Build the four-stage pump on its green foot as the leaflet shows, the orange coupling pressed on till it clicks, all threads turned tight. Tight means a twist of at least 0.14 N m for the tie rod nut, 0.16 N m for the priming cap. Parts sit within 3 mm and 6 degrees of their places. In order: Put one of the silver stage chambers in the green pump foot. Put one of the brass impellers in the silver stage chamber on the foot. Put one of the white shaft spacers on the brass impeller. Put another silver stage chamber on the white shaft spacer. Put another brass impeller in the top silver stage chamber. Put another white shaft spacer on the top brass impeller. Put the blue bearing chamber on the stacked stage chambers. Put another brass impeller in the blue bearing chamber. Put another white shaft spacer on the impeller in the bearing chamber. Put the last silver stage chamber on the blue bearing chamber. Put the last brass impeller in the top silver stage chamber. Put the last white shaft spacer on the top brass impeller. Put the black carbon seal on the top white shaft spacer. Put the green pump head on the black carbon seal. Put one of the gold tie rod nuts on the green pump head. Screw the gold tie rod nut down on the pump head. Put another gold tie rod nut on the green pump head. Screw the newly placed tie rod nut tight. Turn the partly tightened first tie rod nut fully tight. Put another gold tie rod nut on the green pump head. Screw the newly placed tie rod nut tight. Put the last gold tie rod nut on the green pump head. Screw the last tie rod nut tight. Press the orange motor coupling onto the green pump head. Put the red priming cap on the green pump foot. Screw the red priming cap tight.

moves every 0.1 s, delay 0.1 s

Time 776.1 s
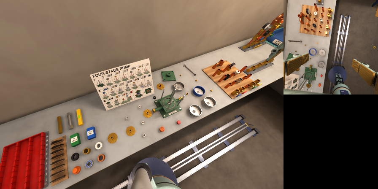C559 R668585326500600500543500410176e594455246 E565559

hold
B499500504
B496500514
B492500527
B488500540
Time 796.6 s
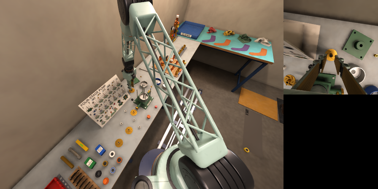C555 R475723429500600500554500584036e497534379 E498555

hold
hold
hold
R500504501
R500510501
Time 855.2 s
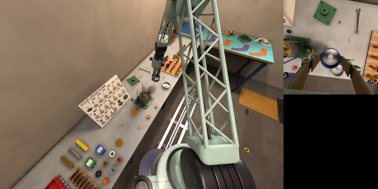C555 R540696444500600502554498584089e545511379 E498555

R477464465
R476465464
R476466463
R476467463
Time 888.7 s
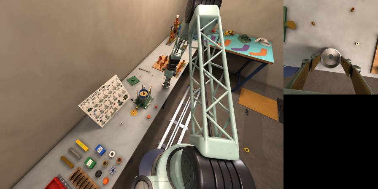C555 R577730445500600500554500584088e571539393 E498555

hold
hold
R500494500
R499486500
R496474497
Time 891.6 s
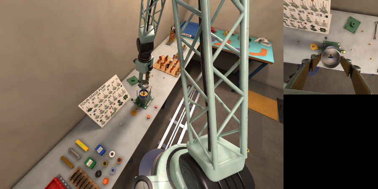C555 R509669396500600500554500584088e524478347 E498555

hold
R500500500
hold
hold
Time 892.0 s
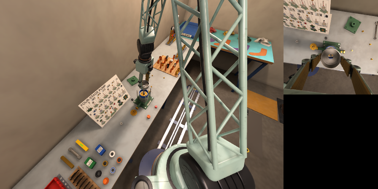C555 R509669396500600500554500584088e524478347 E498555

hold
R500502500
R500506500
R500509500
R500511500
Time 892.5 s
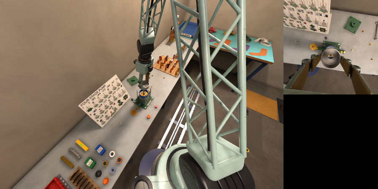C555 R509672396500600500554500584088e524480349 E498555

R500519500
R500529501
R500536501
R500536500
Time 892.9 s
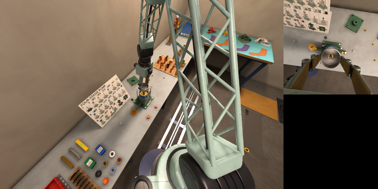C555 R509681396500600500554500584088e521488357 E498555

R500528499
R500519499
R500511499
R500508500
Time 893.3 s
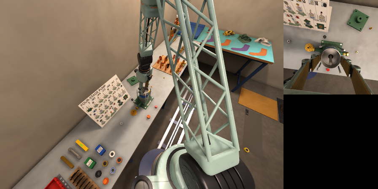C555 R509693396500600500554500584088e519496363 E498555

hold
hold
hold
hold
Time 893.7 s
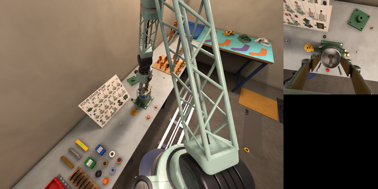C555 R509694396500600500554500584088e519496364 E498555

R500500500500500500514
hold
hold
hold
R500499500
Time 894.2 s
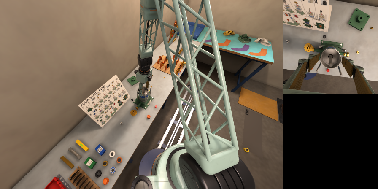C555 R509694396500600500554500584102e519496364 E498555

R500493500
R500485500
R500473500
R499464499500500500460
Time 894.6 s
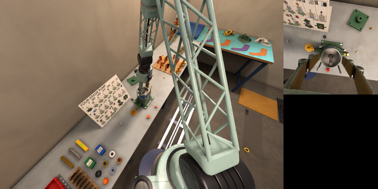C555 R509690396500600500554500584102e520491359 E498555

R494462491499500500460
R488466482499500500460
R480477471499500500460
R474488462499500500460
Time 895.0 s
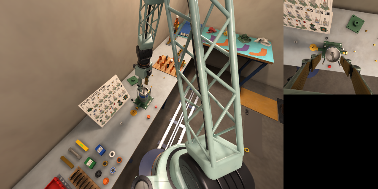C555 R506674390500600501554500584073e519479347 E498555

R471503459499500500463
R472515459499500500500
R475526463
R478535468
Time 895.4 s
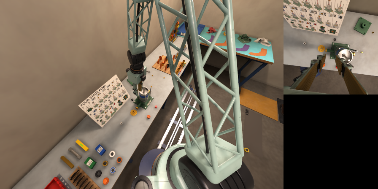C555 R492678371500600501554499584029e506480342 E498555

R482542474
R486546479
R490549483
R493551488
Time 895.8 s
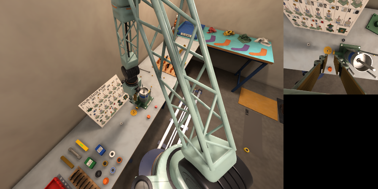C555 R486695362500600500554500584029e492496351 E498555

R494550493
R496546496
R499536497
R500525499
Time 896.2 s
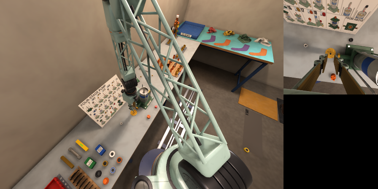C555 R484716359501600499554500584029e483515361 E498555

R500516499
R500511500
R501506500
hold
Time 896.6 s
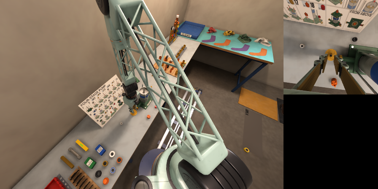C555 R484723359500600500554500584029e481521364 E498555

hold
hold
R499505501
R499510501
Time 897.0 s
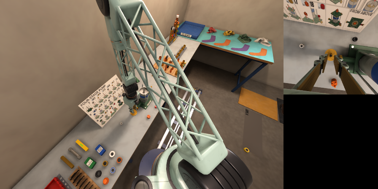C555 R484723359500600500554500584029e481521364 E498555

R499515501
R499517500
R499515500
R500511500
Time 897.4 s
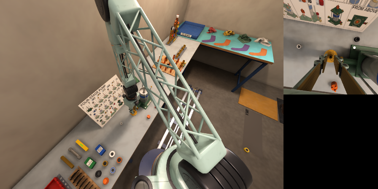C555 R484730359500600500554500584029e479528367 E498555

R501506500
hold
hold
hold
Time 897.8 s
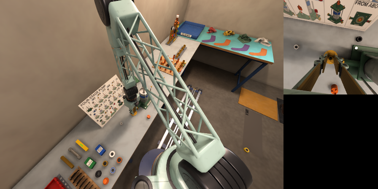C555 R484732359500600500554500584029e479530368 E498555

R499500500500500500471
hold
R500500500
hold
hold
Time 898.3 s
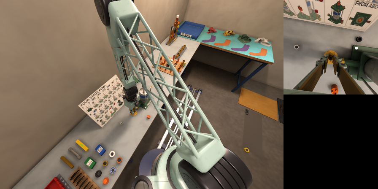C555 R484732359500600500554500584019e479530368 E498555

hold
hold
hold
R500494500
R500485500
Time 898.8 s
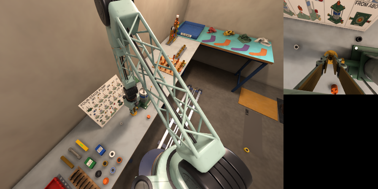C555 R484732359500600500554500584019e479529367 E498555

R500473500
R501463501
R502454502
R503450504
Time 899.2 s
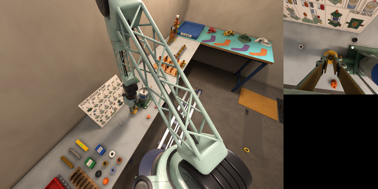C555 R484719360500600501554500584019e484513360 E498555

R505449506
R506449509
R508450512
R509451515
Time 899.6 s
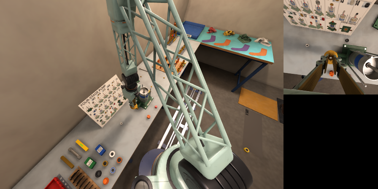C555 R486696363500600501554500584019e495492349 E498555

R513454519
R515456522
R518460526
R521464531
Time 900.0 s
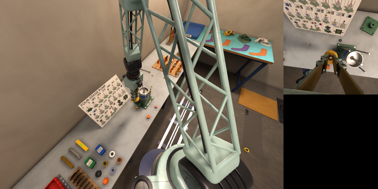C555 R492676371499600500554501584019e509477340 E498555

R525471535
R527479539
R527491540
R525502536
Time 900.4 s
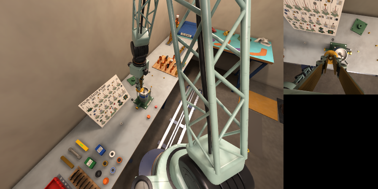C555 R504664389499600498554502584019e522474341 E498555

R517511525
R509516512
R503516504
R500512500
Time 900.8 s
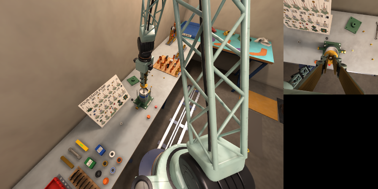C555 R509670396500600499554501584019e524479348 E498555

R499506500
hold
hold
R501503500
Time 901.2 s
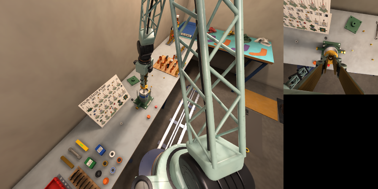C555 R509671396500600500554500584019e524480349 E498555

R501506500
R500509500
R499511500
R500519500
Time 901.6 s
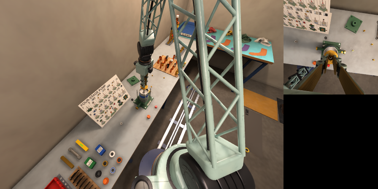C555 R509674396500600500554500584019e523482351 E498555

R500529500
R500537500
R500539500
R500531500
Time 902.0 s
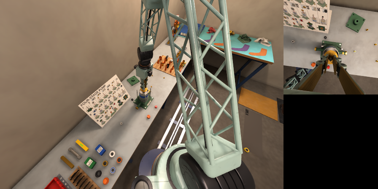C555 R509686396500600499554500584019e520492360 E498555

R500522500
R500516500
R500515500
R500515500
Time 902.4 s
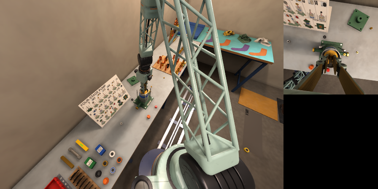C555 R509694396500600500554500584019e519497364 E498555

R500514500
R500513500
hold
hold
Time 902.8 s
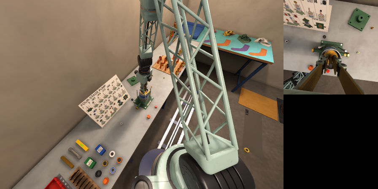C555 R509696396500600500554500584019e519498365 E498555

R500507500
R500503500
R500500500
R500498500
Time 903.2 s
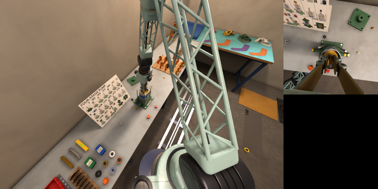C555 R509695396500600500554500584019e519497364 E498555

hold
R500497500
hold
hold
R500498500
R500499500500500500513
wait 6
